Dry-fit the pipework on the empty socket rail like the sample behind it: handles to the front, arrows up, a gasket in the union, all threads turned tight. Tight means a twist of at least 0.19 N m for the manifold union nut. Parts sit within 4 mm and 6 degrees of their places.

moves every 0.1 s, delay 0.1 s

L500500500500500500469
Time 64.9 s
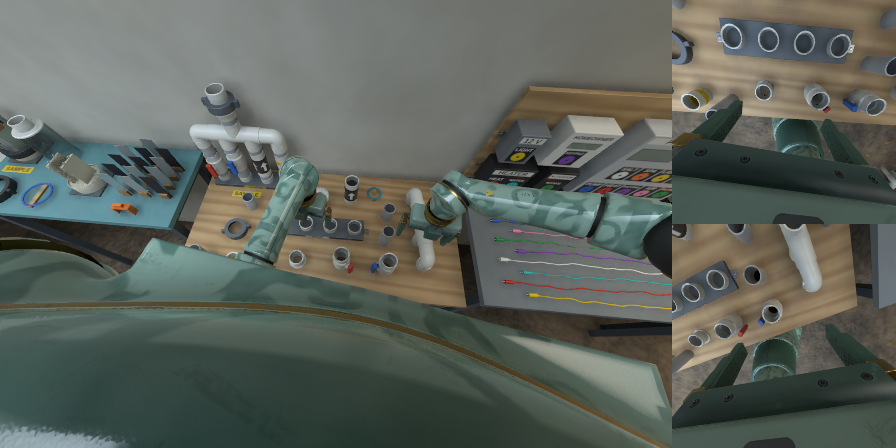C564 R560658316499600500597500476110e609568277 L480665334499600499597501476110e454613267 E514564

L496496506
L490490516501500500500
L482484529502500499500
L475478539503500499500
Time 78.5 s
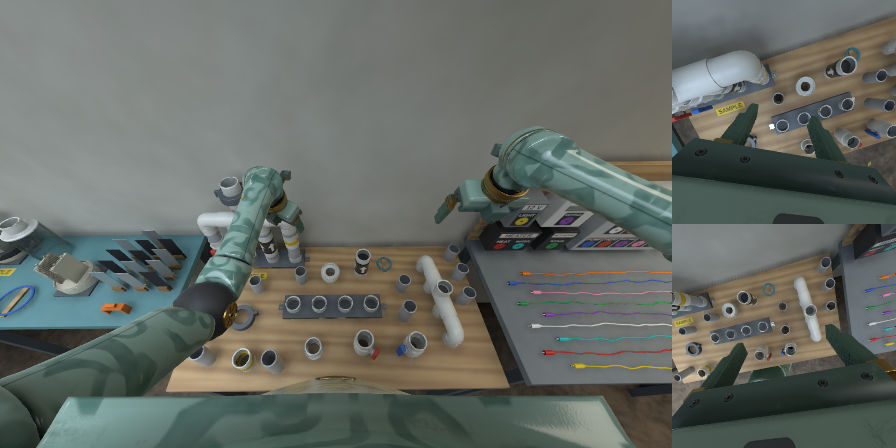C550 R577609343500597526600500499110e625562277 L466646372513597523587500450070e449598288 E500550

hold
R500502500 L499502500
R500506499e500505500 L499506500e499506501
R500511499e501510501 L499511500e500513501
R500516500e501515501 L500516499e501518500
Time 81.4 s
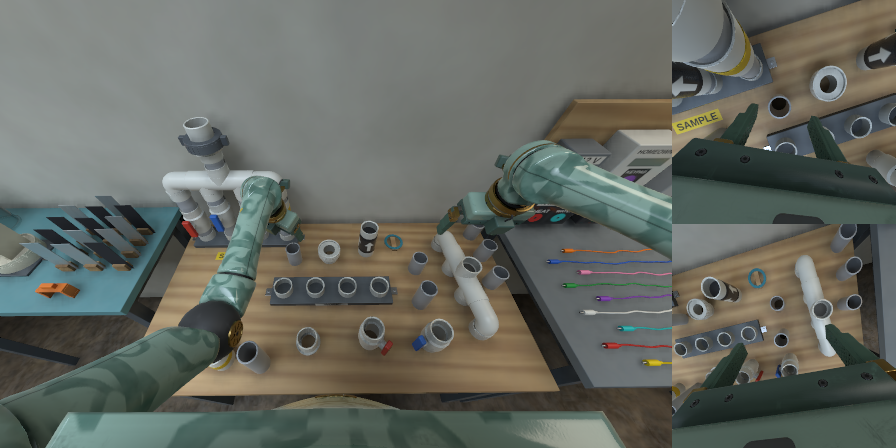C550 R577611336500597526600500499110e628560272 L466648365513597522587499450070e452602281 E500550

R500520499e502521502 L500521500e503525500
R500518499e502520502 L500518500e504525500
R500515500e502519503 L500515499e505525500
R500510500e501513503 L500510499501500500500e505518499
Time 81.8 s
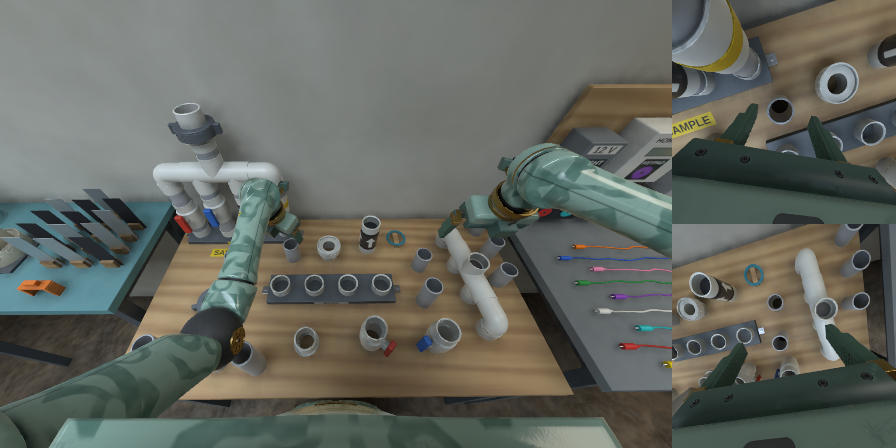C550 R577610334500597526600500499110e629560270 L466648362513597522587499450070e453603278 E500550

R500505499e501506501 L500505500e504508499
R500501499
L500500499
hold
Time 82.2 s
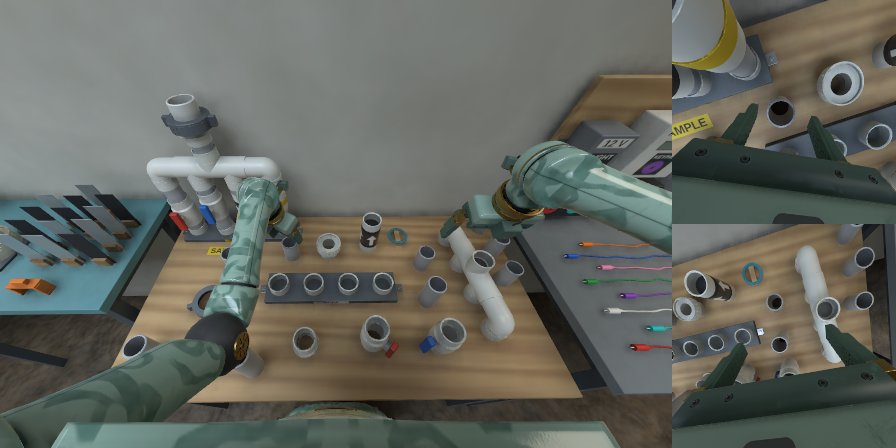C550 R577608332500597526600500499110e629559269 L466646361513596523587500450070e455604277 E500550

hold
L500500502507500496500
L500499503514499492500
L500501503516499491500
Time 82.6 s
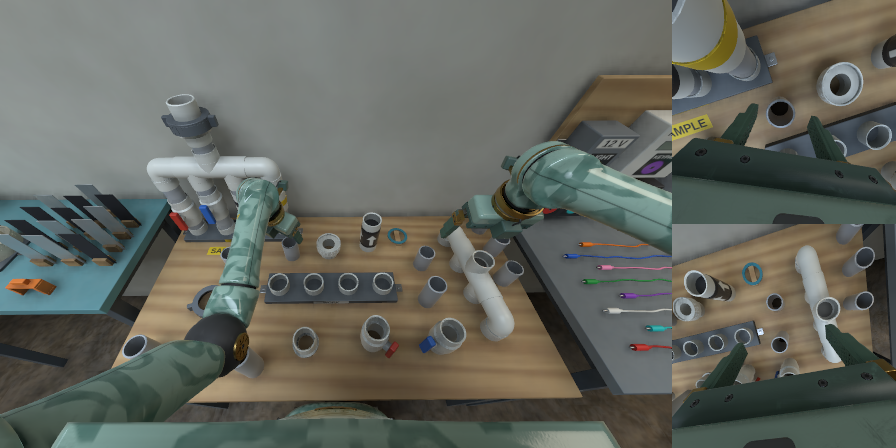C550 R577609332500597526600500499110e629559269 L466646361515595526587500450070e454605275 E500550

L500502503514500492500
L500503502508500496500
L500501501
hold
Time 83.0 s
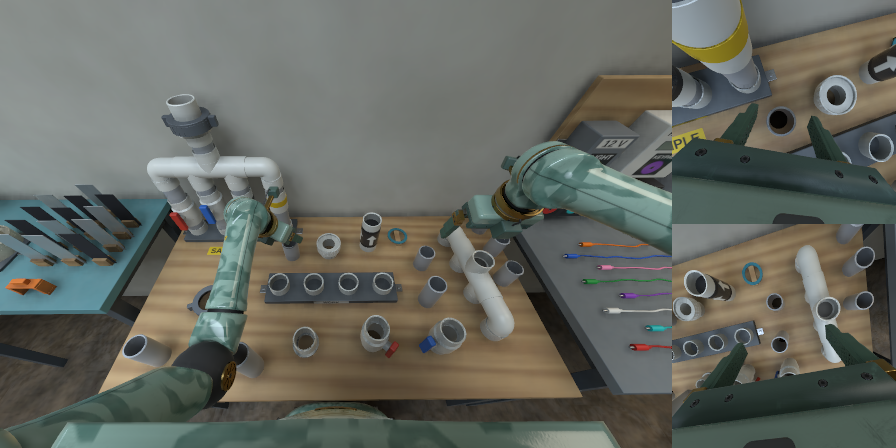C550 R577609332500597526600500499110e629559269 L466647362524587543587500451070e450610267 E500550

hold
L500510500
L500519500
L500525500
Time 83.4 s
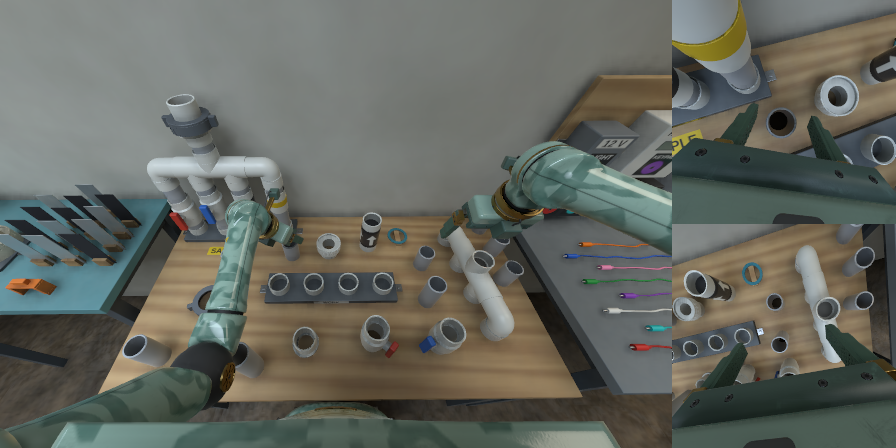C550 R577609333500597526600500499110e629559269 L466649363524587543587500451070e450610267 E500550

L500525499
L501523499
L500519499
L500511500
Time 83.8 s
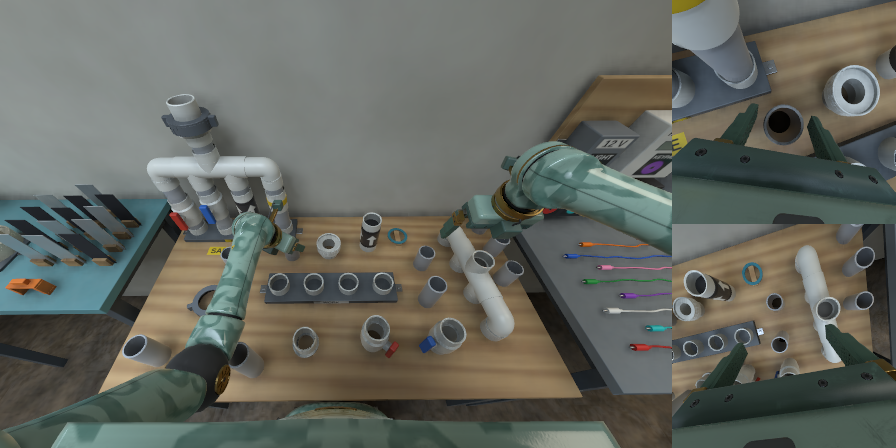C550 R577609332500597526600500499110e629559269 L466659363524587543587500451070e448611267 E500550

L500504499500500500463
hold
hold
hold
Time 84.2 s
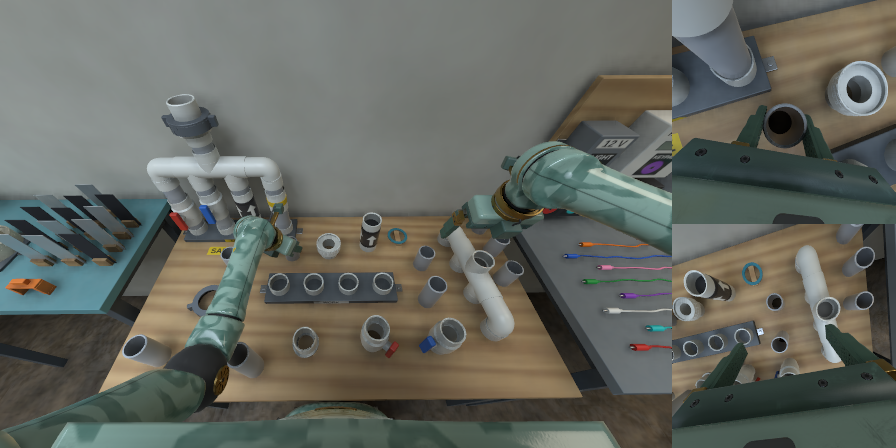C550 R577609332500597526600500499110e629559269 L466661363524587543587500451048e447611267 E500550

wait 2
L500497500
L499486499
L499473496
L497467483
L494467468500500499500
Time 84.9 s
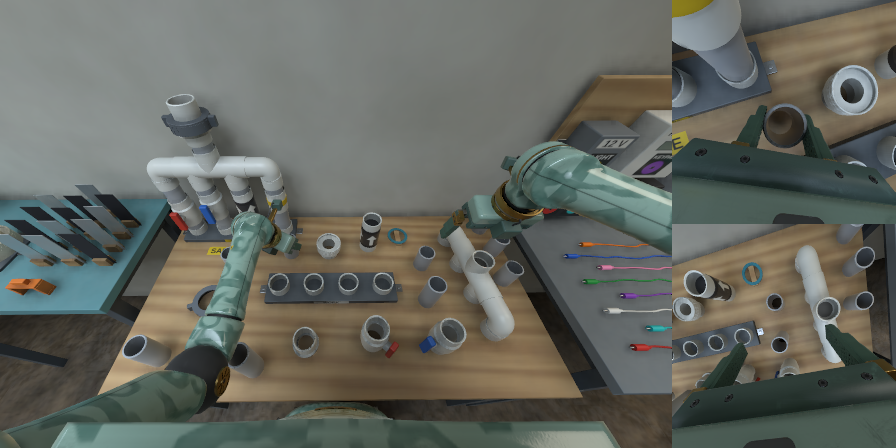C550 R577609332500597526600500499110e629559269 L466656362524587543587500451048e448611266 E500550

L492472455
L491478450e501513459
L492485453e492510461
L493492459e491507465
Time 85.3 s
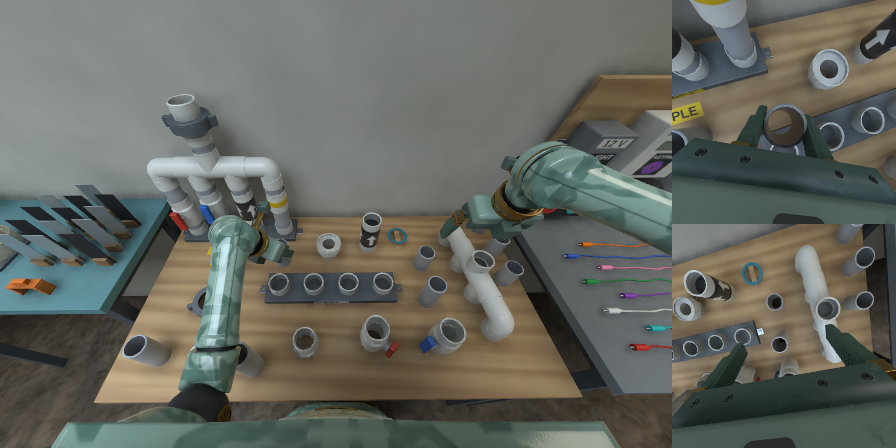C550 R577609332500597526600500499110e629559269 L463644346525586544587500451048e450616252 E500550

L495503471
L498512482
L499511492
hold
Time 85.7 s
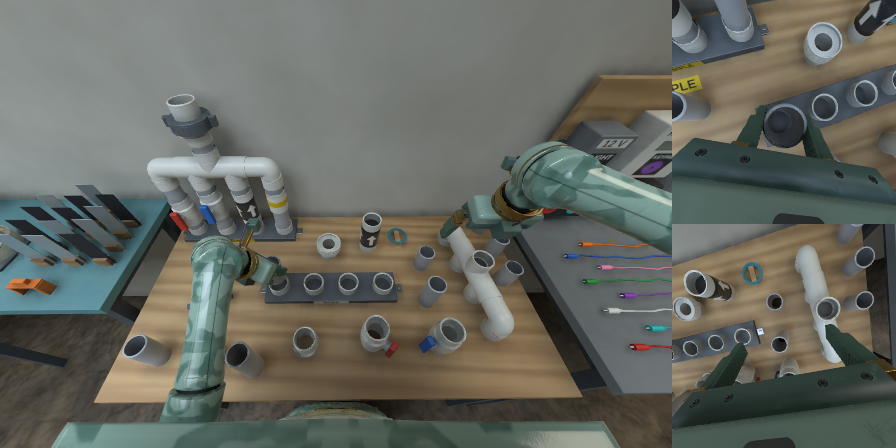C550 R577609333500597526600500499110e629559269 L461644333525587543587500451048e447618240 E500550

hold
hold
L501507500
L501513501
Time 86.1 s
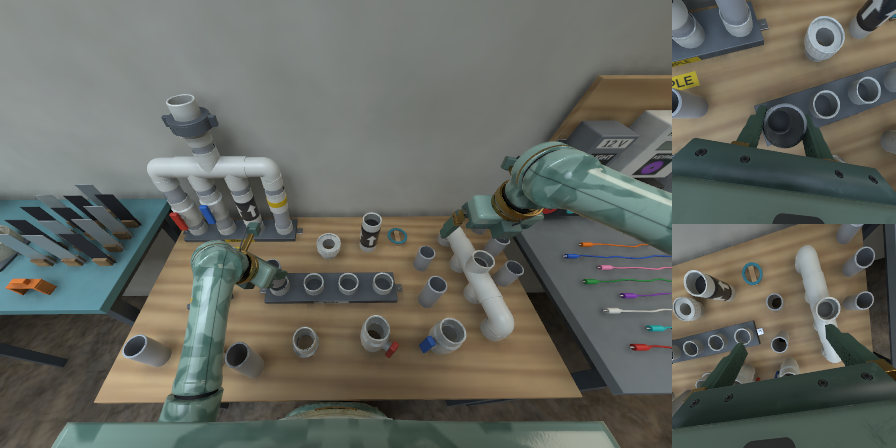C550 R577609332500597526600500499110e629559269 L461646332525587543587500451048e446618239 E500550

L500516501
L500514500
L500514499
L500514499
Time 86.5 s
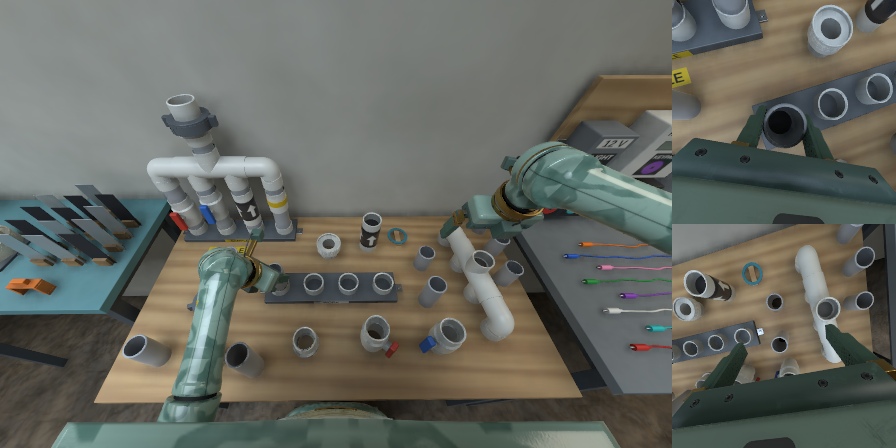C550 R577609332500597526600500499110e629559269 L461652333525587543587500451048e445618238 E500550

L500513499
L500512499
L500507499
hold
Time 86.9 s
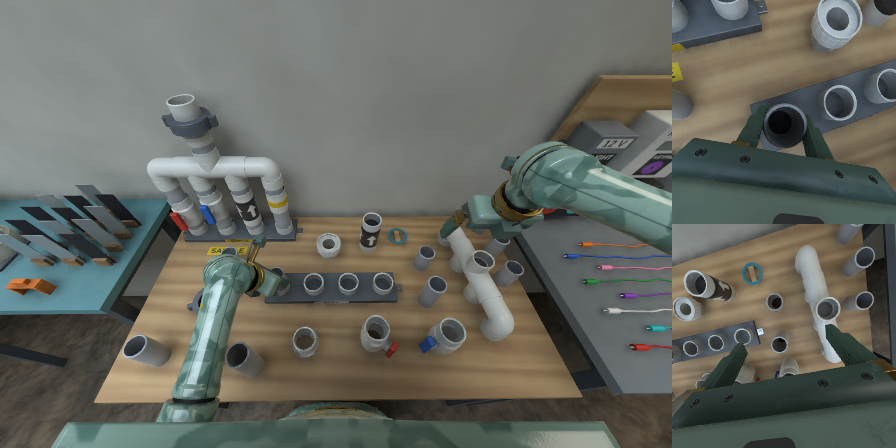C550 R577609333500597526600500499110e629559269 L461657333525587543587500451048e443619237 E500550

hold
L500504499500500500519
L500503499
L500499501
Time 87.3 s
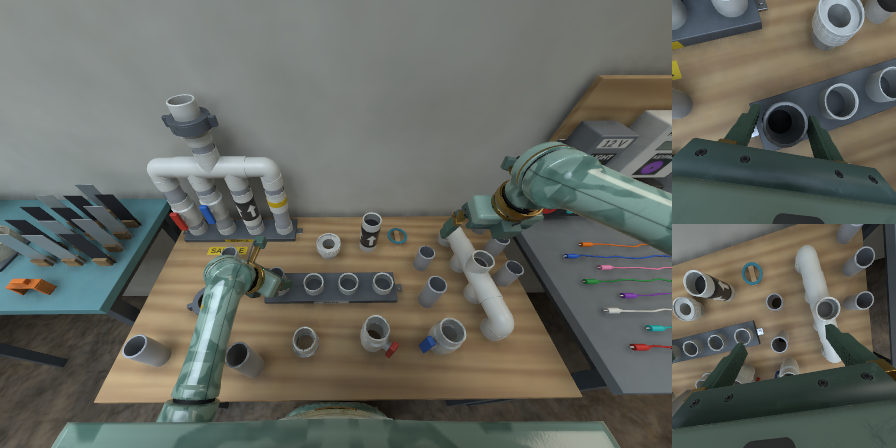C550 R577609332500597526600500499110e629559269 L461658332524587543587500451067e443619237 E500550

R502500500500500500460 L500494500
R511506506502501500500 L500483500
R522514513503503500500 L499470500
R534522520505505500500 L497458499
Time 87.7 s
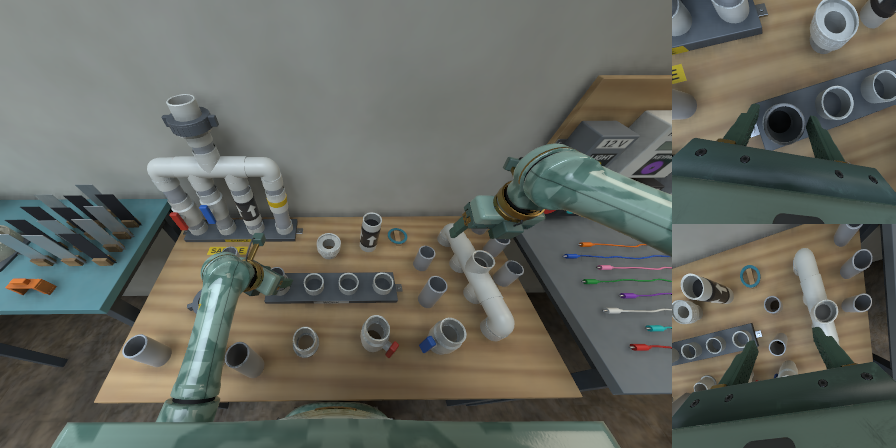C550 R580611334501596527600500498070e630559268 L461653332525587544587500451067e444619237 E500550

R543526525506506500500 L492455497499499500500
R547529527507506499500 L477464492
R548529527507506499500 L463476487500499500500e493501499
R548529527507506499500 L450488482500499500500e483502491
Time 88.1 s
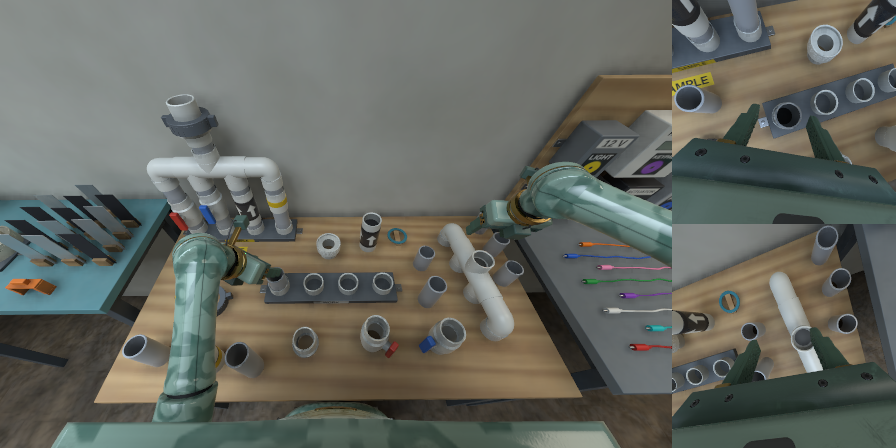C550 R597622344503594534600500490070e631562264 L455637330524587543587500451067e446618240 E500550

R549529528507506499500 L442494479500498500500
R548529528507506498500 L439497478
R548529527507506498500 L439498478499498500500e467498484
R545528526507506498500 L439498478499498500500e468496485
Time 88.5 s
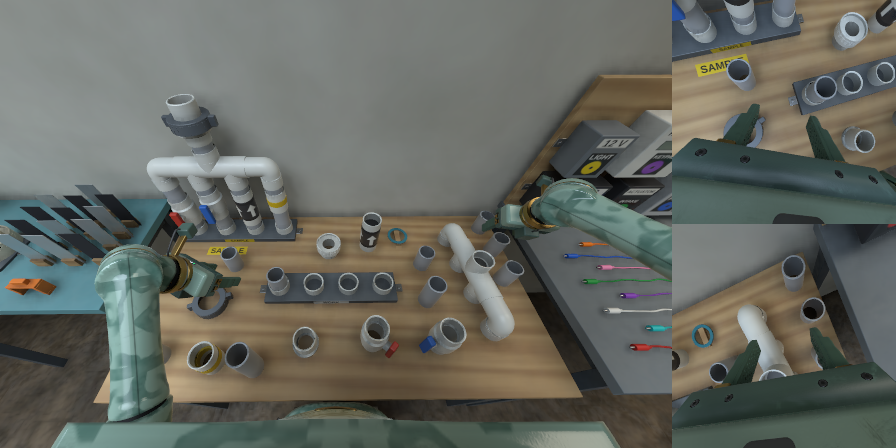C550 R618634356508591542598500482070e629566264 L431634322524587544588500453067e436619235 E500550

R541526523507506498500 L439497478500498500500e468494485
R529522516505504499500 L439497478500498501500e468493485
R517518509503502499500 L440498478500498501500e469491486
R506510504 L443498479500498500500e472490489
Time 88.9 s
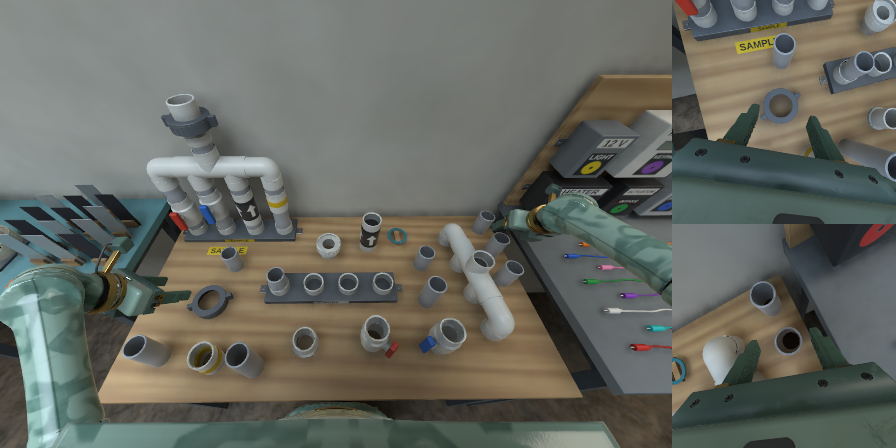C550 R632645364512587547597500476070e624572269 L406633313522587545590500456067e422616228 E500550

L447497481500498500500e475490491
L459498485e481492495
R500499500 L473499490499499501500e488495497
L486500495
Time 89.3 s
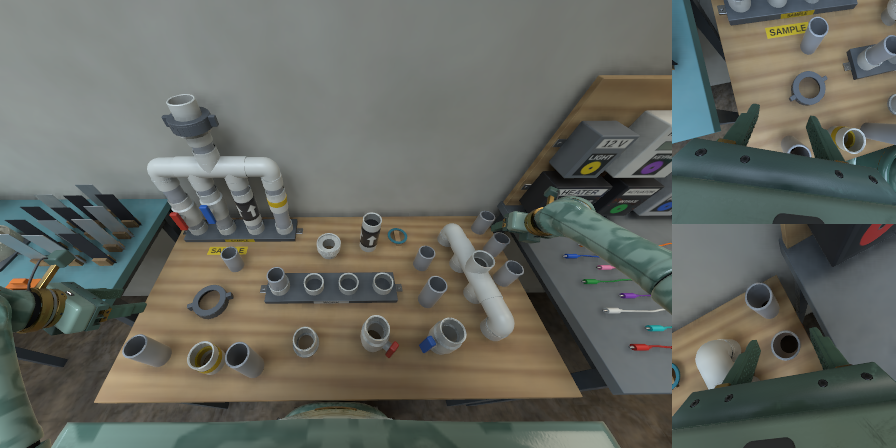C550 R633647365513587548597500475070e622574271 L386632306522586545591500457067e412612225 E500550

hold
R500500500
hold
R500501500
R499509501
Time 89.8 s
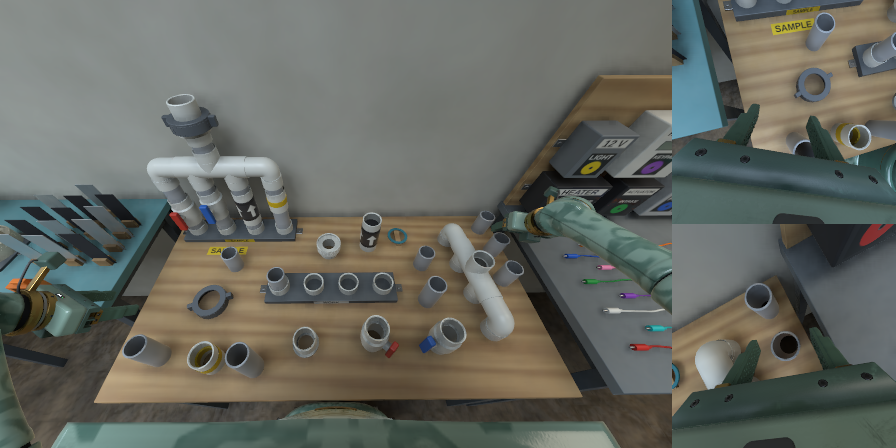C550 R633647365513587548597500475070e622574271 L384632305521587545591500458067e410612224 E500550

R498518502
R498524501
R499525500
R500524499 L500499499
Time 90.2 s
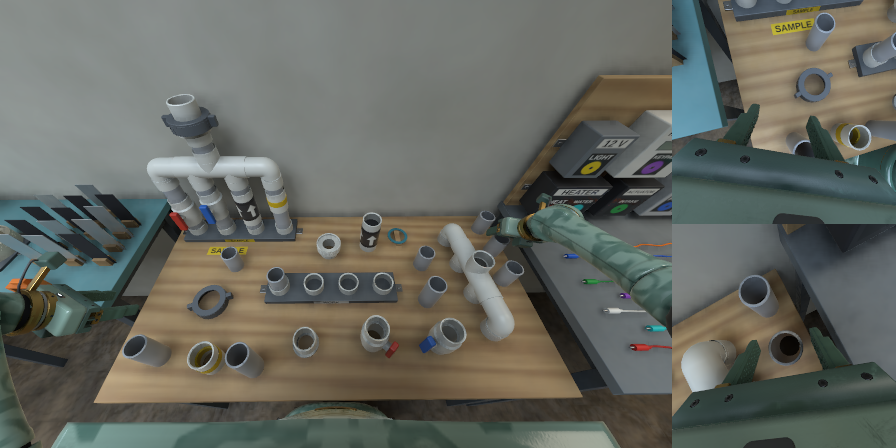C550 R633655365512587548597500475070e619577273 L384632305521587545591500458067e410612224 E500550

R500520500
R500511500
R500503500500501500463
hold
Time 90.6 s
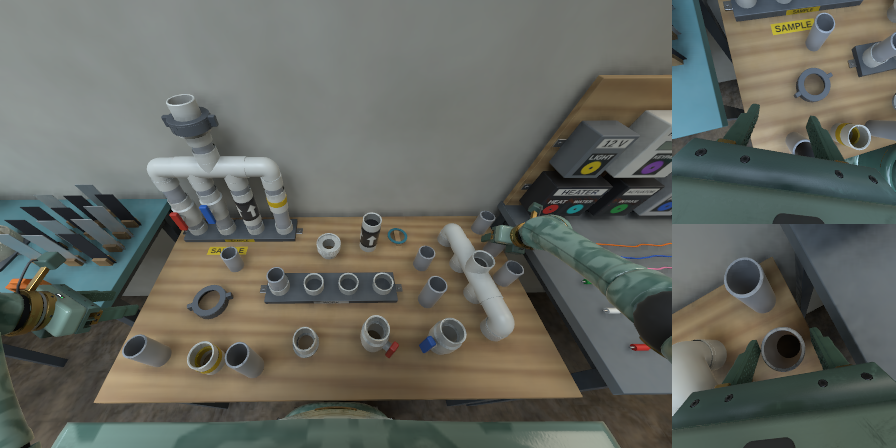C550 R633662365512587548597500475070e614581276 L384632305521587545591500458067e410612224 E500550

hold
hold
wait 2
R500497500
R499485499
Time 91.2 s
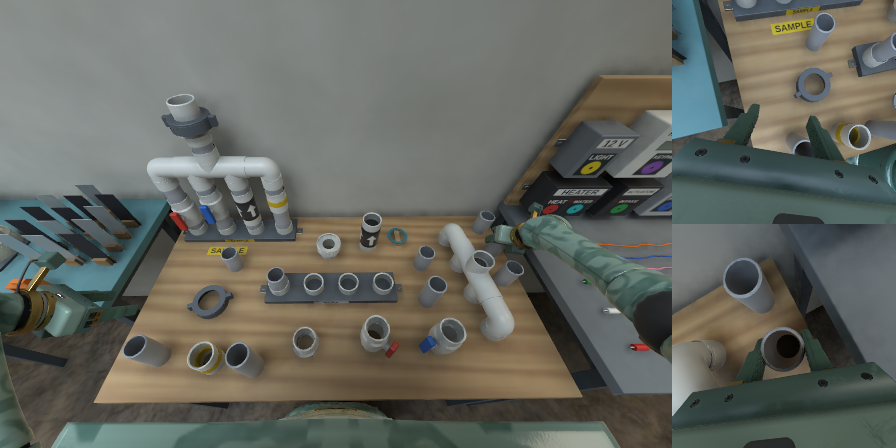C550 R633662365513587548597500475047e614581276 L384632305521587545591500458067e410612224 E500550

R497471499
R489458496500499500500
R480450494e526475484
R473452492
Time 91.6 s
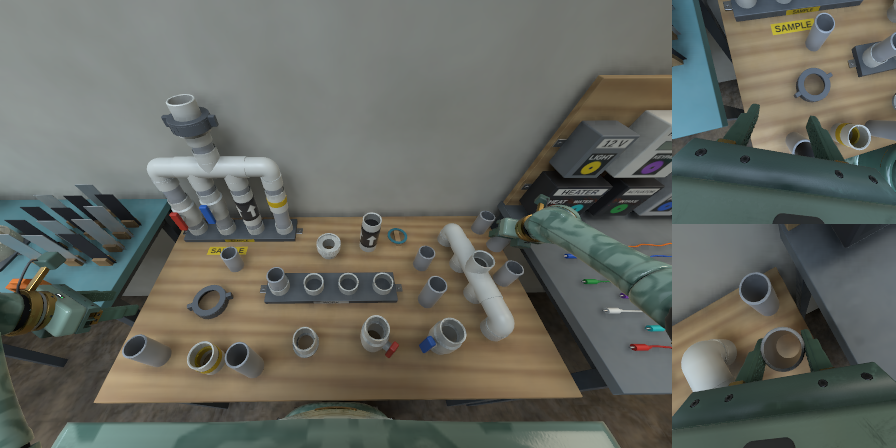C550 R631651365513587548597500475047e620577272 L384632305521587545591500458067e410612224 E500550

R468459491
R459465489
R452470486
R448479485
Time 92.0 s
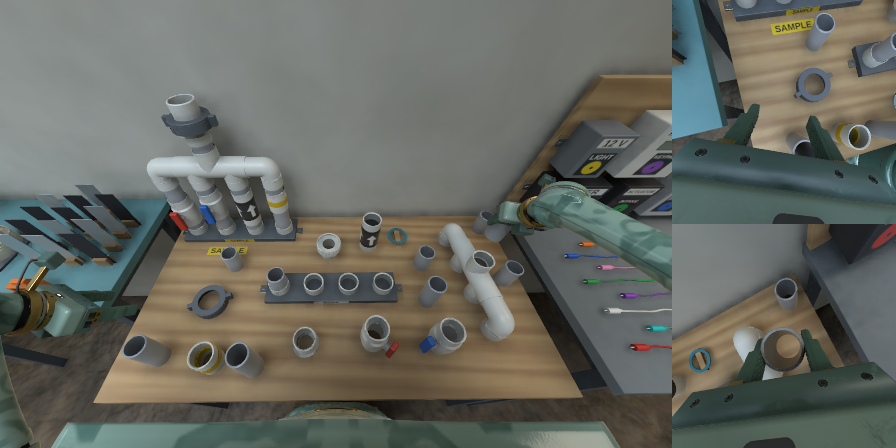C550 R618633361513586548597499475047e627568267 L384632305521587545591500458067e410612224 E500550

R446489485
R445498485
R444503485
R442507484
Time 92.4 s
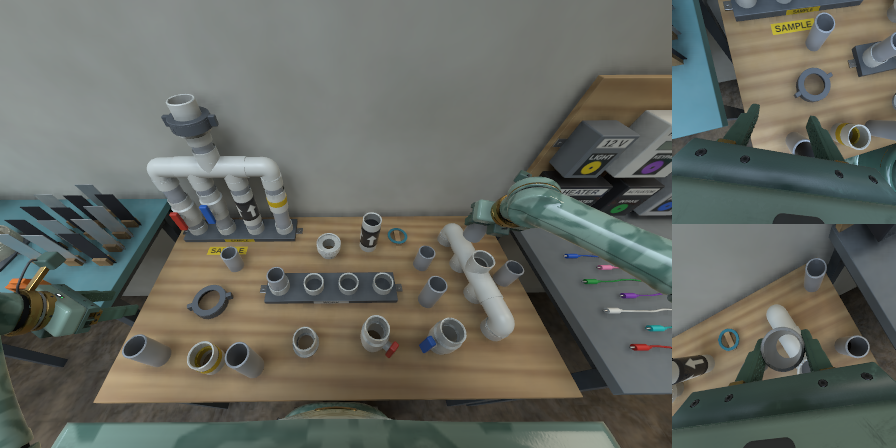C550 R596627355513586549597499475047e626570268 L384632305521587545591500458067e410612224 E500550

R440509483499500501500
R439510482e475520518
R439511482e471521518
R441511483e467523518
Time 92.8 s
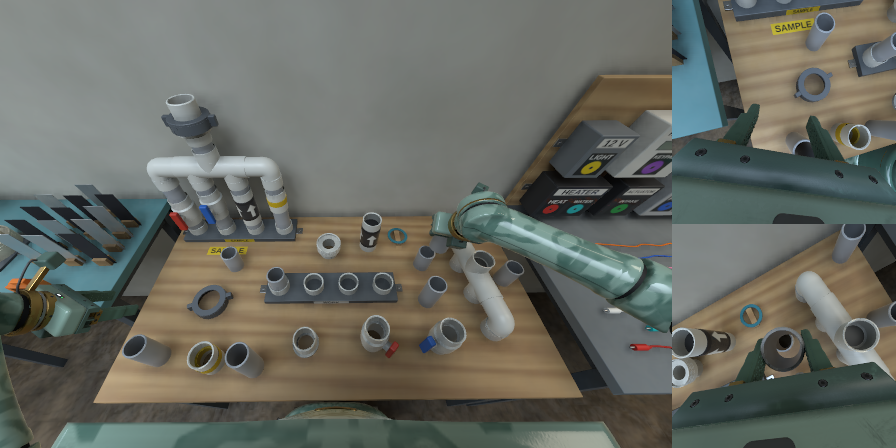C550 R571631348513587548597500475047e618578274 L384632305521587545591500458067e410612224 E500550

R440511483e463524517
R439511483
R440510483
R440511482
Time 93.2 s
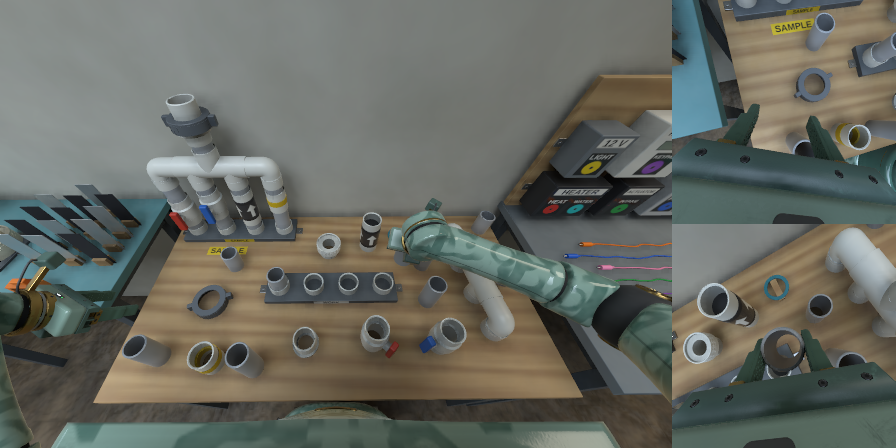C550 R546636341513587548597500475047e602588281 L384632305521587545591500458067e410612224 E500550

R441510483
R446510484e454514506
R453510486500499500500e459510504
R468512491e472507501
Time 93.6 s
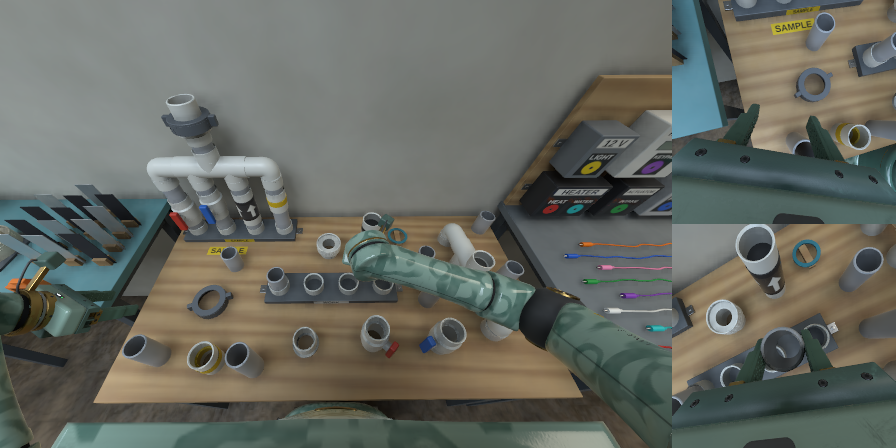C550 R522640335513587548597500474047e582597284 L384632305521587545591500458067e410612224 E500550

R483515494e484505499
R494510497
R498504499
hold
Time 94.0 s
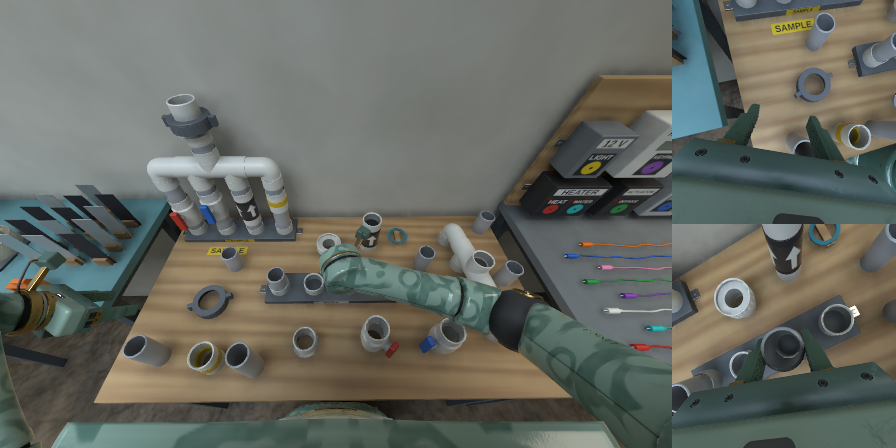C550 R512646332512586549597500475047e574599284 L384632305521587545591500458067e410612224 E500550

hold
R501506501
R501513502501500499500
R501516502
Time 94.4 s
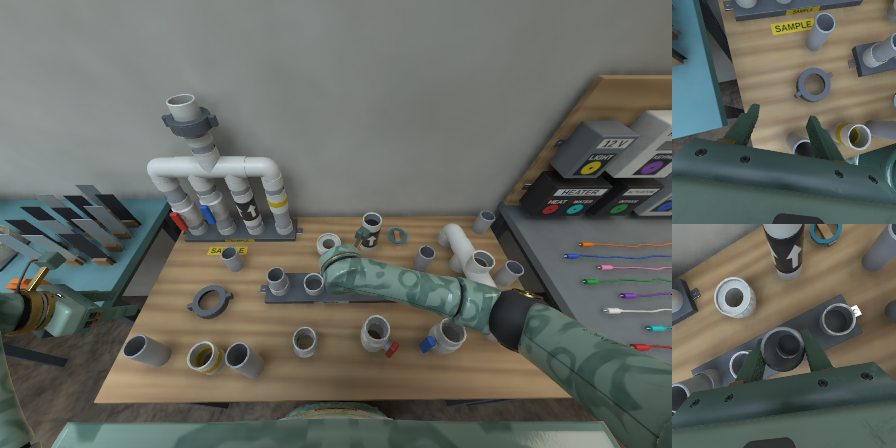C550 R512647332512587549597500475047e574599284 L384632305521587545591500458067e410612224 E500550

R500514501501500500500
R500514500
R500514500
R500513500
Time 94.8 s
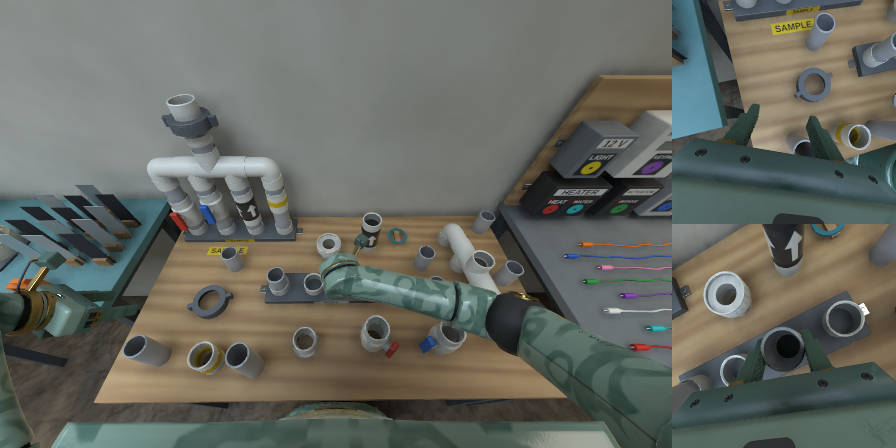C550 R512653333513586550597500475047e573600283 L384632305521587545591500458067e410612224 E500550

R500511500
R500507499e499499502
hold
hold
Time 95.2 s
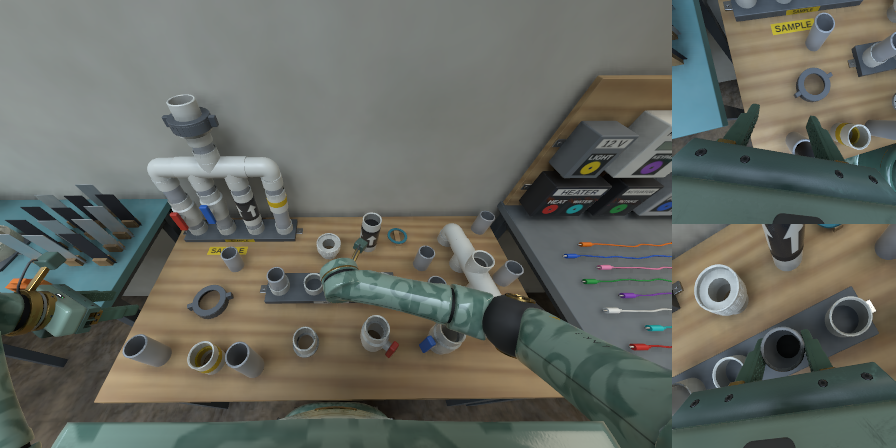C550 R512657333513586550597499475047e572600283 L384632305521587545591500458067e410612225 E500550

R500504499500500500519
R500503499
R500501500
R500495500
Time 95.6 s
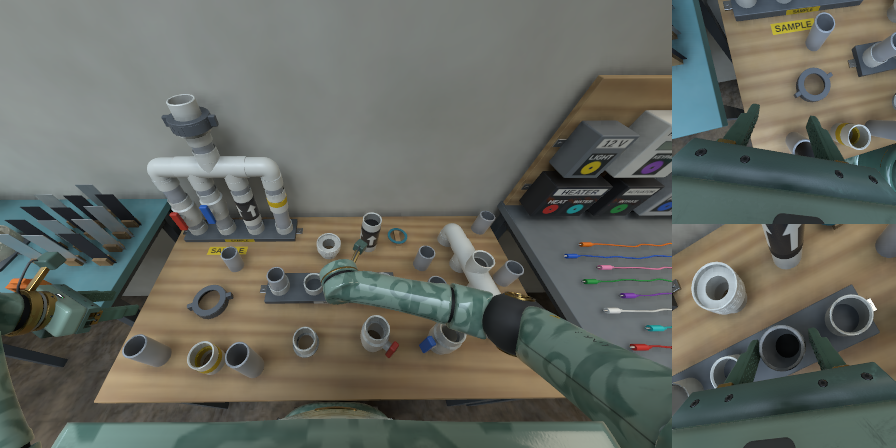C550 R512658333513586549597499475066e572600283 L384632305521587545591500458067e410612224 E500550

R500485500
R501473500
R502463504499500500500
R505460509498499501513e506489511
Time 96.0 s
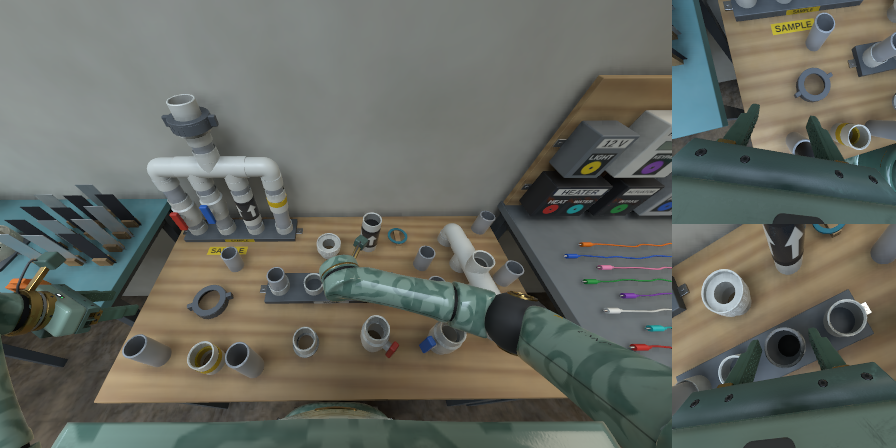C550 R512652333513586550597500475066e573599283 L384632305521587545591500458067e410612224 E500550

R510466522496496501500
R516473535493493501500
R520479543491492501500
R522479547490491502500
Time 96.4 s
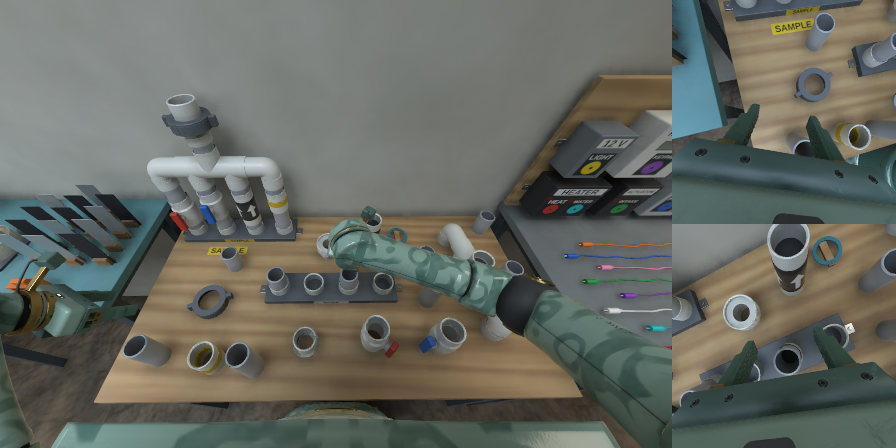C550 R516638341509589545598499481079e577593289 L384632305521587545591500458067e410612224 E500550

R522479547491491502500
R521481544491491502500
R518486539492492501500
R515493531494493500500
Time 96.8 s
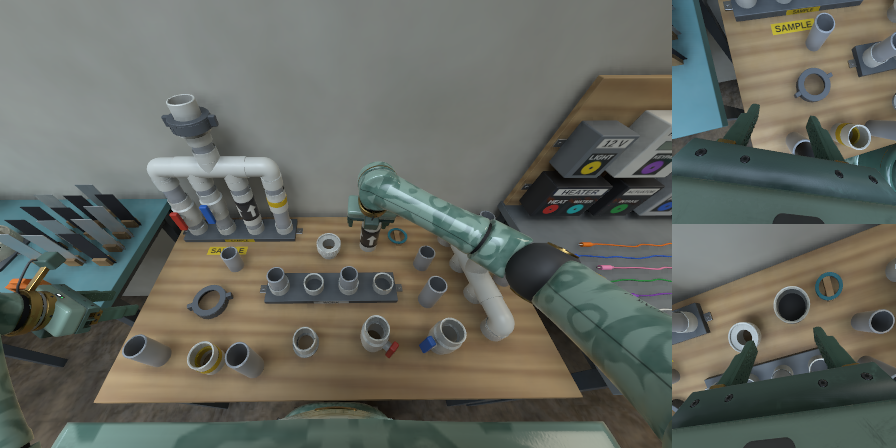C550 R525630361502595532600500493079e579582297 L384632305521587545591500458067e410612224 E500550

R510505520497496500500
R506512512498498500500
R503510505
hold
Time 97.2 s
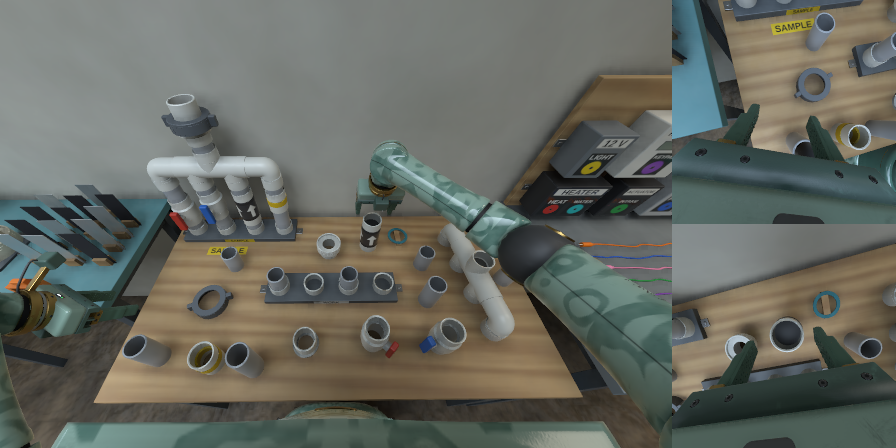C550 R530631371500597525600500500079e575578301 L384632305521587545591500458067e410612224 E500550

hold
hold
hold
hold
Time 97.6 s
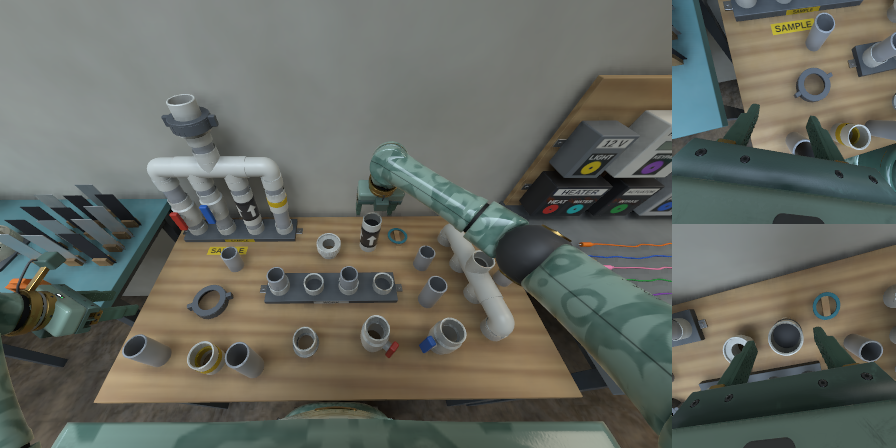C550 R530632371500597525600500500079e575578301 L384632305521587545591500458067e410612224 E500550

R500508500
R500517500
R500523499
R501523499
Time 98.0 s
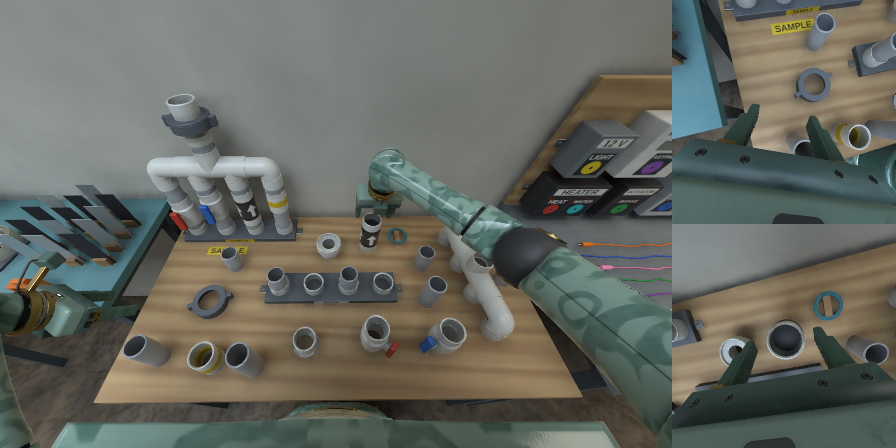C550 R530637371500597525600500500079e574579300 L384632305521587545591500458067e410612224 E500550

R500521499
R500517500
R500510500
R500503500501500500463
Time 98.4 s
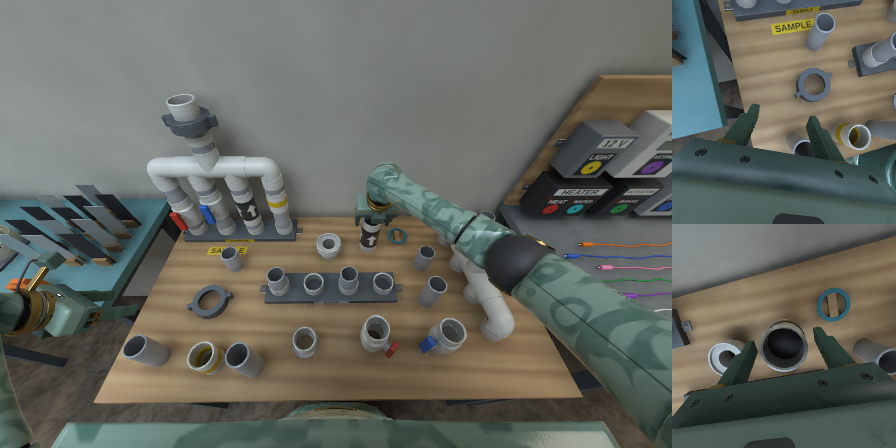C550 R530645371500597525600500500079e572582299 L384632305521587545591500458067e410612224 E500550

hold
hold
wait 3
R501497500
R500487499
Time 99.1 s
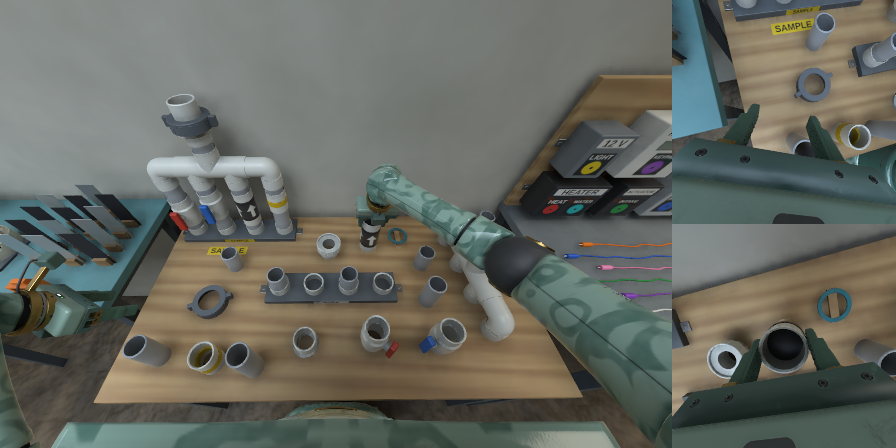C550 R530645371500597526600500500058e572582299 L384632305521587545591500458067e410612224 E500550

R499475498
R495466490e513491503
R490463479
R485463468499499500500
